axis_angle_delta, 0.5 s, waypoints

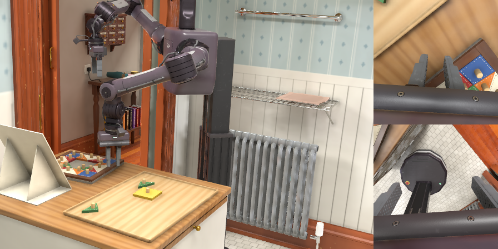R 423 -160 338, -4 3 -100, 10 -99 -4, 110. L 406 320 70, 0 0 -100, 100 9 0, 24. Base. Camera 631 2052 682, -27 -93 -25, -96 27 5

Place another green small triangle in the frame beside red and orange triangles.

right position: 0.0 0.0 0.0
left position: -9.2 7.4 -0.7; rotation: -0.01 0.01 1.00 15.3
base: 0.0 0.0 0.0
